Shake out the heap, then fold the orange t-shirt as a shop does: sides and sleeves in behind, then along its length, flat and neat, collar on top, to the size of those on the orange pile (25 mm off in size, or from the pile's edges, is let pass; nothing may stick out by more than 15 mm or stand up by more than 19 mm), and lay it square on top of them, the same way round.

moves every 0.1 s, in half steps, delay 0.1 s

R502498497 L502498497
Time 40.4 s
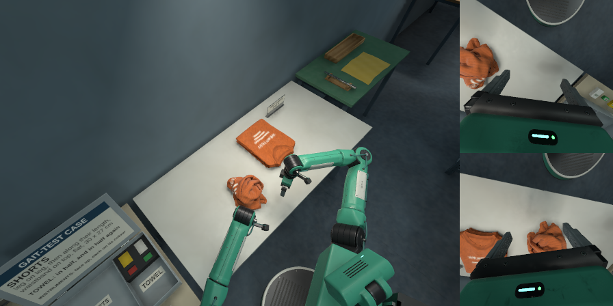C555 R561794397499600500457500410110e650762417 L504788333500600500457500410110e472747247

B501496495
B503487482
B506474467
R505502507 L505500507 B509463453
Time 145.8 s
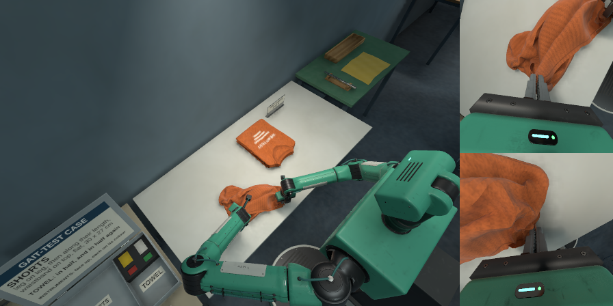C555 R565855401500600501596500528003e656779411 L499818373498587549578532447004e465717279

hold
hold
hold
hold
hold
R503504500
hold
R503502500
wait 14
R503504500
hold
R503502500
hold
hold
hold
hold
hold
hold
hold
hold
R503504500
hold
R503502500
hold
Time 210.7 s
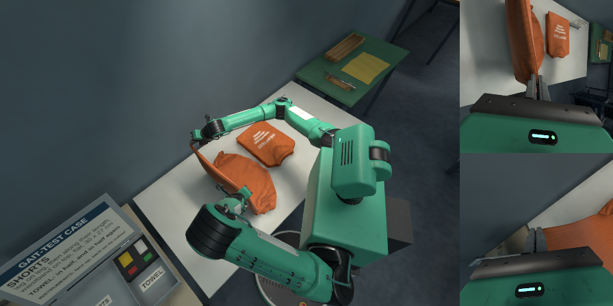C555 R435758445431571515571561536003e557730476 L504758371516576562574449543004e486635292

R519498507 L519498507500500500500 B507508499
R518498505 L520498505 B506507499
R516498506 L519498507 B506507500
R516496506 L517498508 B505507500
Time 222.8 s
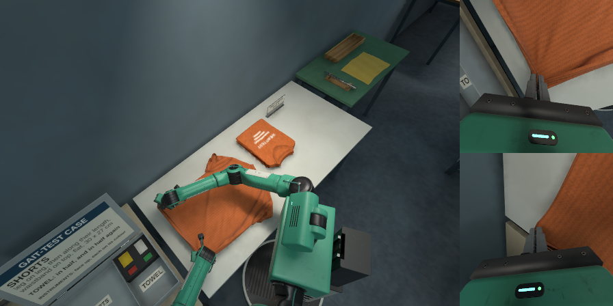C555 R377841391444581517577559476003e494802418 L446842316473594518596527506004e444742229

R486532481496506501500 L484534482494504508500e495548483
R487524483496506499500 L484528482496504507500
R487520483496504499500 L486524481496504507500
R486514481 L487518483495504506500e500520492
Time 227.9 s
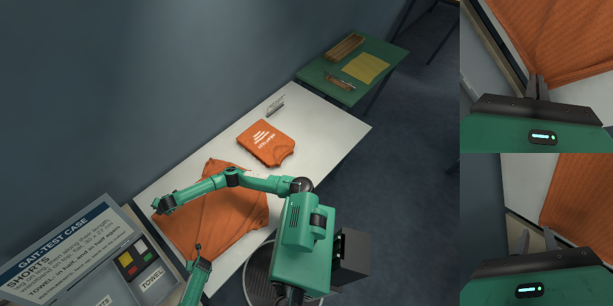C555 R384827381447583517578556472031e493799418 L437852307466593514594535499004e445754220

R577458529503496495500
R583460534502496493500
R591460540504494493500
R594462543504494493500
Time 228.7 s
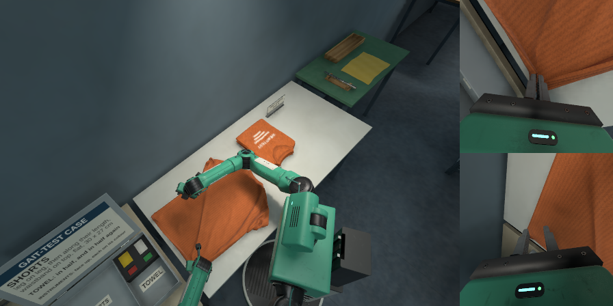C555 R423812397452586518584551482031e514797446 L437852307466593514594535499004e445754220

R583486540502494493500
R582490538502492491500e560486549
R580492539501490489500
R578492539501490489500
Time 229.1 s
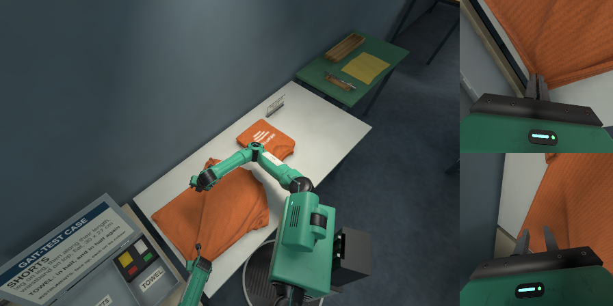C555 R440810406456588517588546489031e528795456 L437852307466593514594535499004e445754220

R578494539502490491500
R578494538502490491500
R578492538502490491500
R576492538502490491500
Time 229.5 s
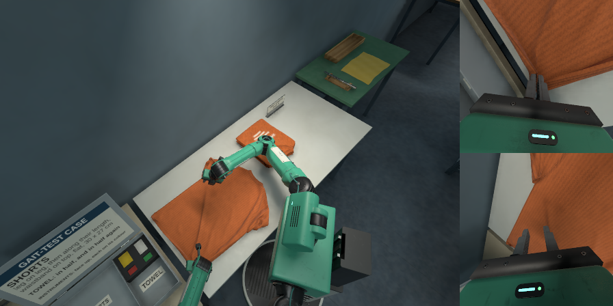C555 R458808414460591515591541496031e544791465 L437852307466593514594535499004e445754220

R574494539502490491500
R571496537502490491500
R572494539502492493500
R571494537502492493500
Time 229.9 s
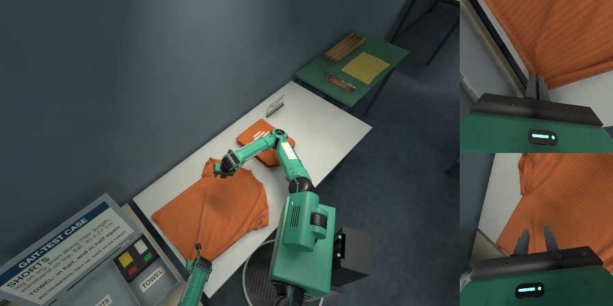C555 R474808423464592514593535504031e563784471 L437852307466593514594535499004e445754220

R567494535502492491500
R565496535500492492500
R562496534500492494500 L499500498
R562496534502492493500
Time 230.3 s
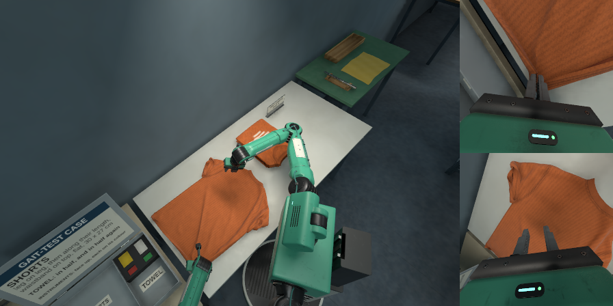C555 R488807431469594513595530510031e582774473 L437852307466593514594535499004e445754220

R559494531502492493500
R557496529500494494500
R553496530501494496500
R550498529501494496500
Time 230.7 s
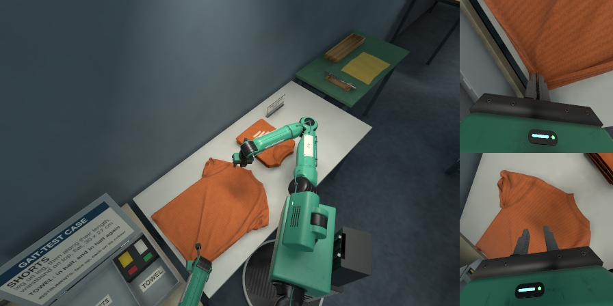C555 R500807439472595512595526515031e600761471 L437852307466593514594535499004e445755220

R545496526501494496500
R542496523503494495500
R539498520501496496500
R535498519501496496500e535476483
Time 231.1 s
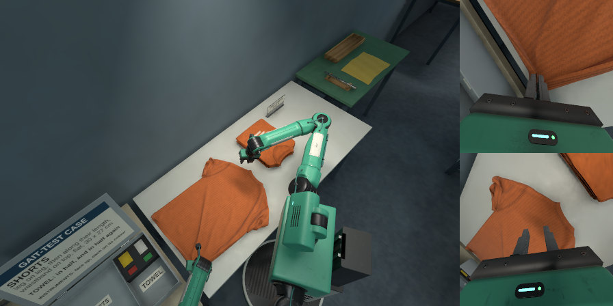C555 R509807444475596512595523520031e612750466 L437852307466593514594535499004e445755220

R533498519501496498500
R527498515501496498500
R522498510
R517496509
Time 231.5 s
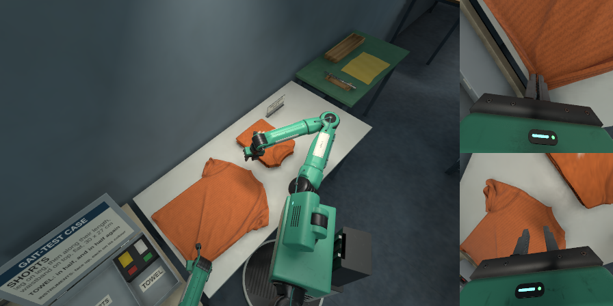C555 R515807448476596512595521522031e619745462 L437852307466593514594535499004e445755220

R515496508499498498500
R511498503
hold
hold
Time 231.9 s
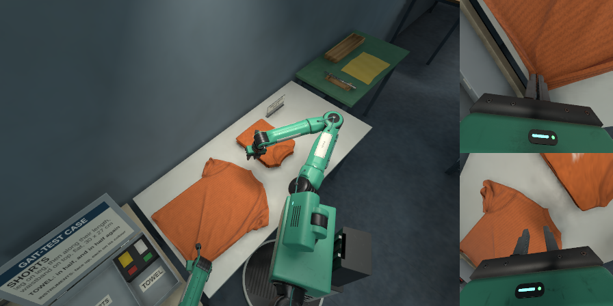C555 R517807450477597511595520523031e621743461 L437852307466593514594535499004e445755220

hold
hold
hold
R501498496
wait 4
B500501499
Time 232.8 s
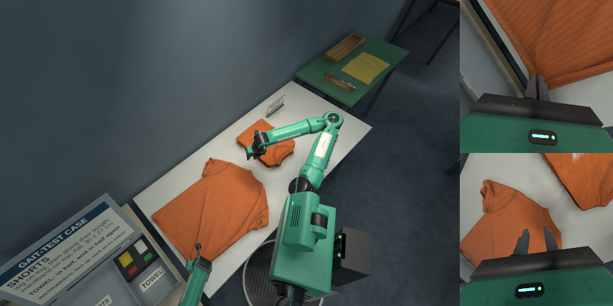C555 R517807449477597511595520523031e621743461 L437852307466593514594535499004e445755220

L499498496 B499502497
L498498494501498502500 B498503496
L498498494 B497504495
L498500494500498500500 B497504493
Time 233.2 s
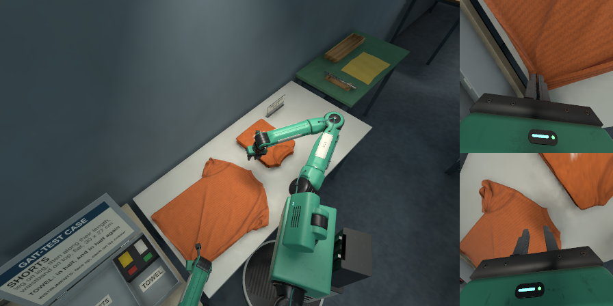C555 R519807448477597511595520522031e623743459 L437852307465593514594535499004e445755220

L498500492500496500500 B497505491
L498498494500496500500 B496506490
L496498493500496500500 B495507489
L495498491500494500500 B495507488
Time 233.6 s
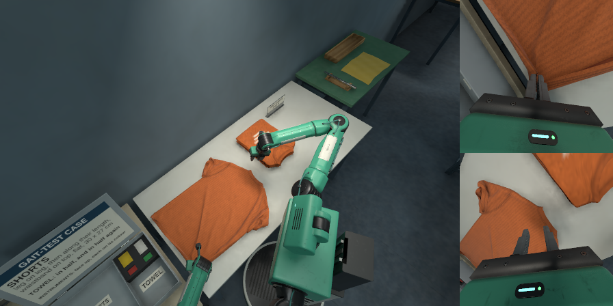C555 R524807447477597512596520519031e628743454 L437852307466593514594535499004e443755220

L497498491501494502500 B494508487
L495500491501494502500 B494509485
L495500491500494500500 B494510484
L494498489500494500500 B493511483
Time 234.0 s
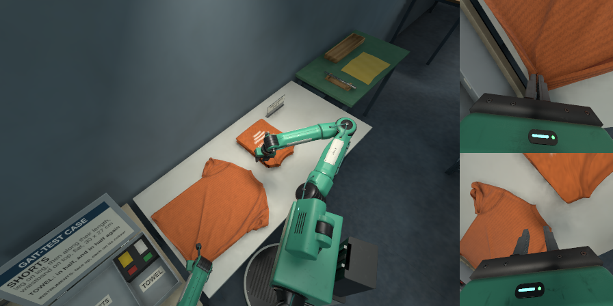C555 R532807445478597513597520515031e636743447 L437852307465593514594535499004e441755221

L494498490500494500500 B492511483
L495498487500492500500 B492511482
R501498497 L493498488500492500500 B492512481
L493500488500492500500 B492513480
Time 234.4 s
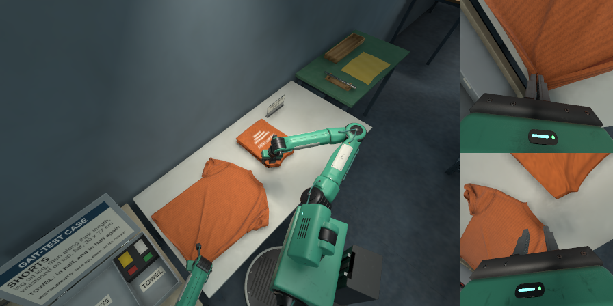C555 R541807441479597514598520509031e646743438 L437852307465593514594535499004e438755221

L492500488500492500500 B492513479
L492498488501492502500 B491513479
L492498488501492502500 B491514479
L493498486500492500500 B491514478
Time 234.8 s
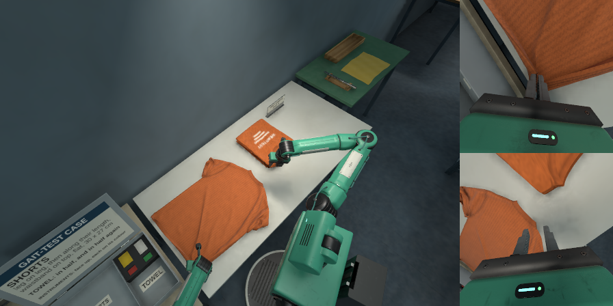C555 R552807436480597516598520503031e655744426 L437852307465593514594535499004e435756221

L491500487500492500500e501496497 B491514477
L490500487500490500500e501496502 B491514477
L490498487500490500500 B491514478
L492498486500492500500 B490514478
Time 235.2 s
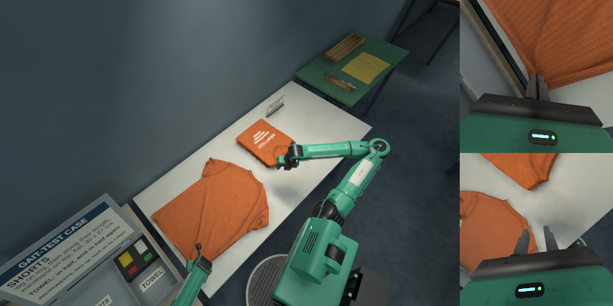C555 R563807430481597517598520496031e665744413 L437852307466593514594535499004e432755223

L491498486500492500500 B490514478
L491498487501492502500 B491514478
L491500487501492502500 B491514478
L492500489498492501500 B491513478
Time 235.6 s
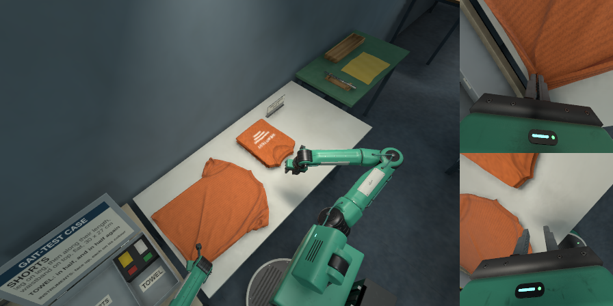C555 R573807423482597518597520489031e675744399 L437852307465593515594535499004e428756223

L492498489498492501500 B492513479
L492498489500492500500 B492513480
L491500489500492500500 B492512480
L493500488500492500500 B492511481
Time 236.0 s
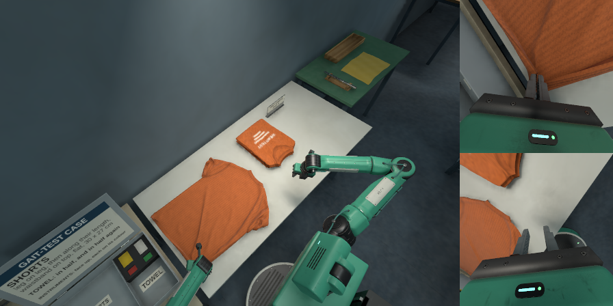C555 R582807417483597519597520483031e682744386 L437852307465593514594535499004e425756225

L494498490500492500500 B492512482
L494498490500494500500 B493511483
L494498490500494500500 B494510484
L493500490500494500500 B494510484
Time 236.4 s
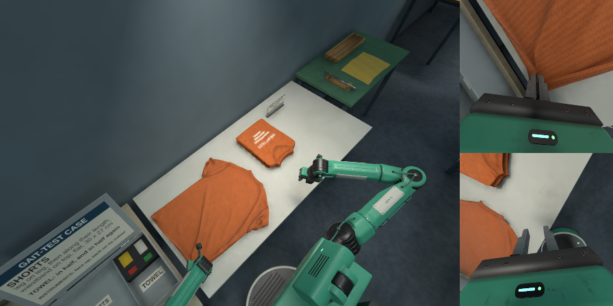C555 R590807410484597520595520478031e688744375 L437852307465593514594535499004e422756226

L495500491500494500500 B494509485
L496498490 B494508487
L496498493501496501500 B495507489
L496498493501496501500 B496506490
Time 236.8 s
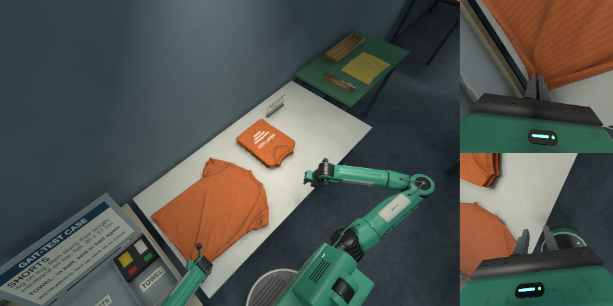C555 R595807405485597521594520474031e691744366 L438852307465593514594535499004e420757227

L497500494500496500500 B496506490
L497500494 B496505492
L497498494500498500500e500492503 B497504494
L498498496500498500500e502496507 B498503495
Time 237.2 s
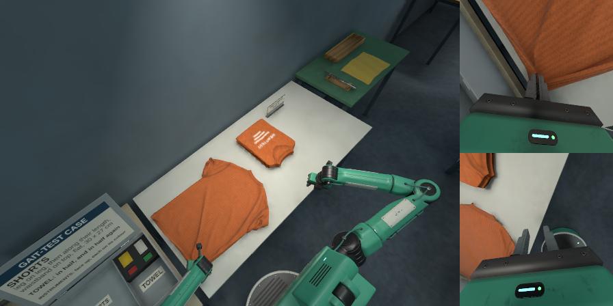C555 R598807402486597521594520472031e694743360 L438852307466593514594535499004e419756228

B499503496
L500500497
B499500499
L500498497
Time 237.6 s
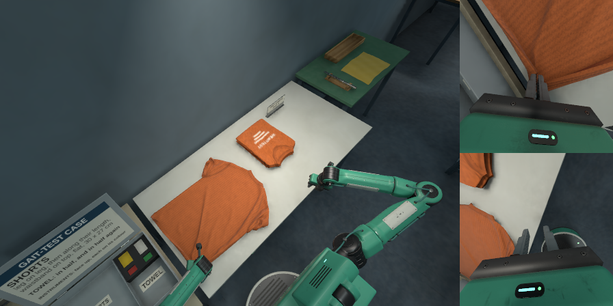C555 R599807401486597521594520471031e694744358 L437853307466593514594535498004e419756228

hold
hold
L499500499500498500500
hold
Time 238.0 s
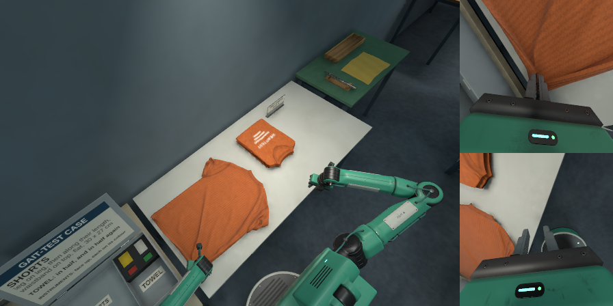C555 R599807401486597521594520471031e694744358 L438852307466593514594535499004e419756228

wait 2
R500498497
R497498497 L500498497500498500500
R493500496 L500498497501494499500
R491500495 L500496497501494499500
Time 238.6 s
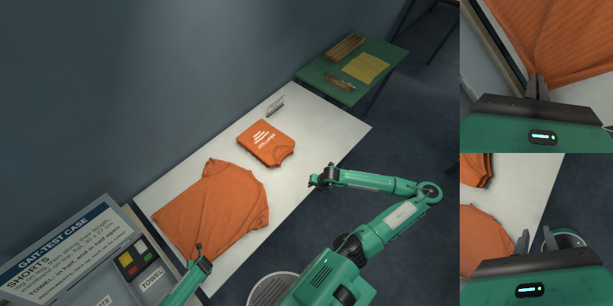C555 R599807401486597521594520471031e694744359 L438852307466593514594535500004e419756228

R490502493497498500500 L500496497500492497500
R488502492 L500496497501490496500
R483502492497498500500 L500496497504486496500
R481504491497498500500 L497496497504484496500
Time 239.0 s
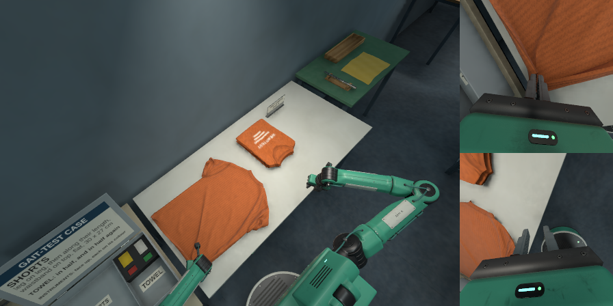C555 R596808400486597520594520472031e692747363 L438852307467594512594532508004e419757227

R478504491497498500500 L497494497503484494500
R475506488497496500500 L498494496503482494500
R474506487497496500500 L498494496503480494500
R474506487497498500500 L498494496504480493500
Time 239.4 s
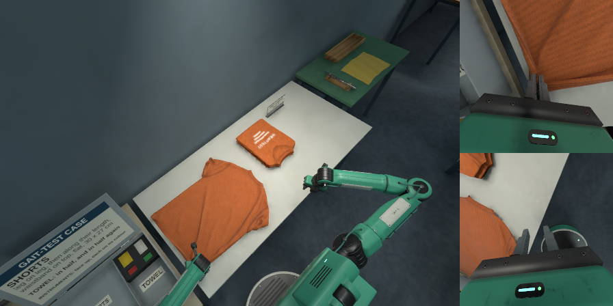C555 R591809398485597517595519474031e689752368 L437851307470595510594528521004e419757226

R471508487497496500500 L498494496505478491500
R468510487496496502500 L498494496505476491500e500498494
R468510484494496500500 L498494496505474491500
R468510484496496499500 L498494496505474491500
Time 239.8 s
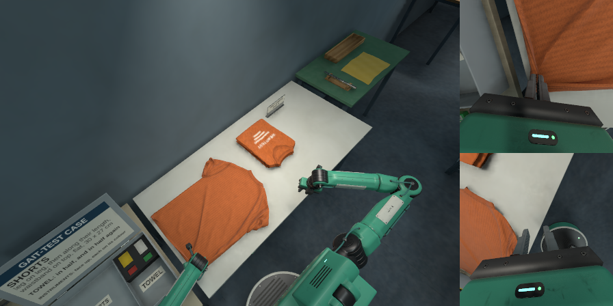C555 R584811396484598513595519475031e684759375 L437850306474596508590521538004e419758224

R468512484497496500500 L497494494504474490500
R465514482496496502500 L497492494504472490500
R464514480494496500500 L498492496507470490500
R464514480494496500500 L498494496507470490500
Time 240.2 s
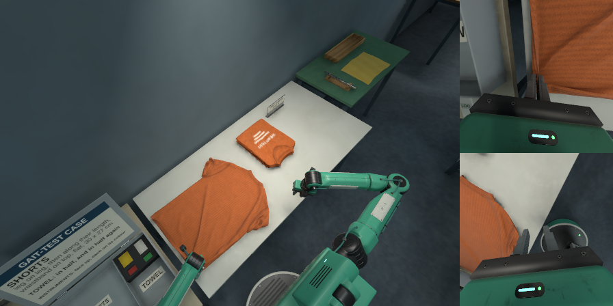C555 R577815393484598509596518478031e677767382 L436848306480598507581513557004e418759221

R464516480496496499500 L497496494504470490500
R464518477496494496500 L497494494502468491500e500498497
R461518478497494494500 L495494493501466493500
R461520478498494493500 L494492495500466492500
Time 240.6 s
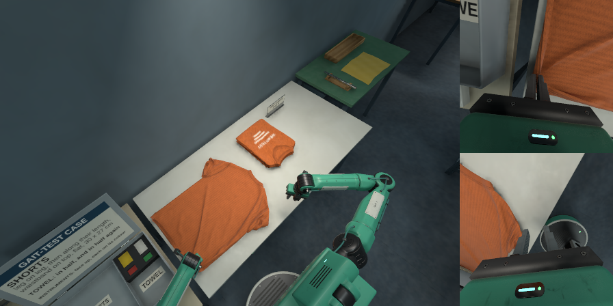C555 R568819388486599505597515481031e667777389 L435847305485599505566506575004e418759220

R461522475498494493500 L495494493500468492500
R459522473498494493500 L495494493501468493500
R461524472498494493500 L495494493501466493500
R462526473498494493500e439534519 L495494493500466492500
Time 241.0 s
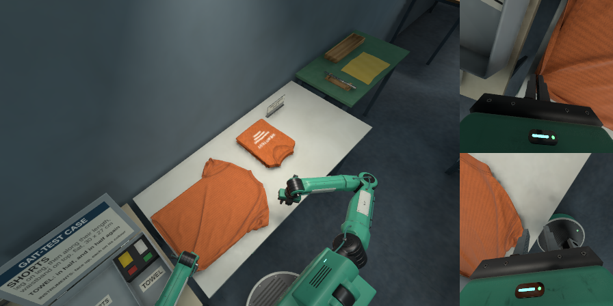C555 R559824383491600503599509485031e653788394 L434846304490600502545502589004e419760218

R465526476498494493500 L495494493500466492500
R467524477498494493500 L495496493501466493500e500498494
R472522480497494494500 L498496493501468493500e500498494
R476522478497494494500 L498496493501468493500
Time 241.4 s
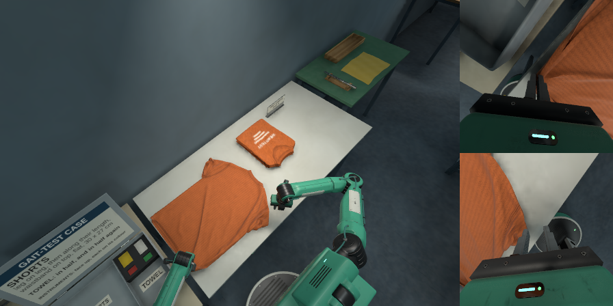C555 R551830378497600501599503490031e642793397 L433846303496600501520500598004e419760217

R482522481498496496500 L497498494500468494500
R484518485500498497500 L496498496500468497500
R485518486 L496498496500468497500
R487516488 L497498494500468500500
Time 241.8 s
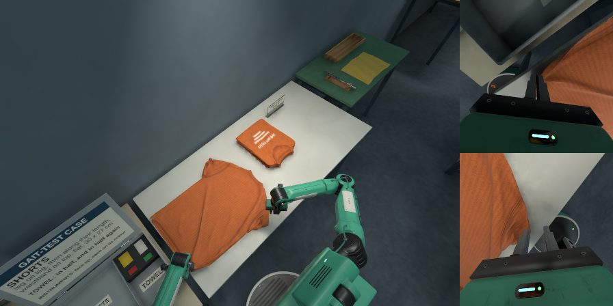C555 R547835375500600500600500492031e635798397 L432845302500600500496500600004e419761215

R488514489 L497498494500470500500
R490514488 L497498494500472500500
R490514491 L497500494500474500500
R491514492e490506502 L497500494500474500500e500496503
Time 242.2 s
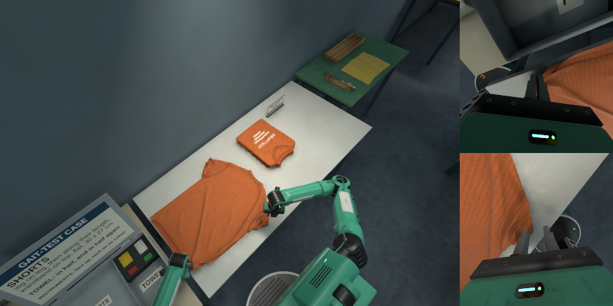C555 R544838373500600500600500492031e632800397 L431845301500600500473500596004e419761214

R493512490e489514500 L498500496500474500500
R494510492 L497498497500476500500
R495510493 L497498497500478500500
R496508496 L498498496500480500500
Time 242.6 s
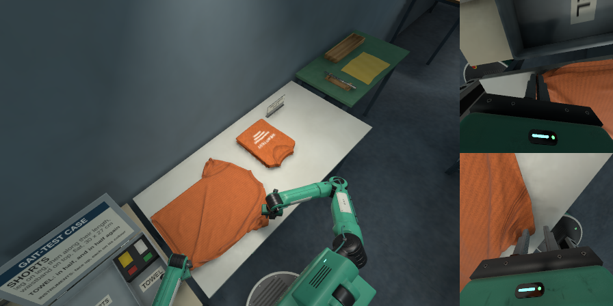C555 R542841371500600500600500492031e630803397 L430846301500600500456500590004e419761214

R498508496 L498500496501482501500
R498506496 L499500499501484501500
R498506496 L500500497500486500500
R500506497 L500500497500486500500
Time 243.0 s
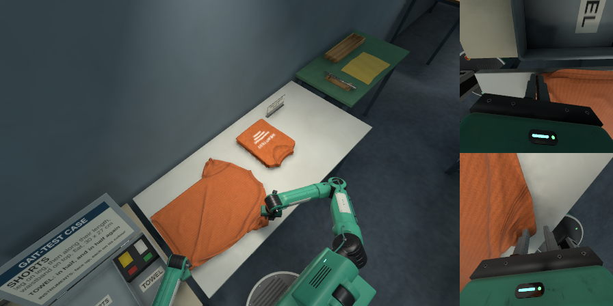C555 R541843371500600500600500492031e629804396 L429846300500600500444500583004e419762213

R501504499 L500500497500488500500
R501502499 L501500499500492500500
L501498499500494500500
L501498499
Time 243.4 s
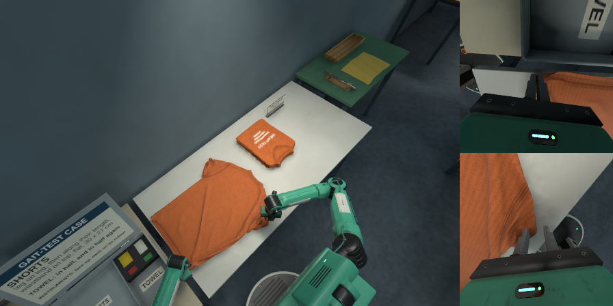C555 R541844370500600500600500492031e630804396 L429846300500600500438500579004e419762213

hold
hold
hold
Le500496506
R503500500 L500498497
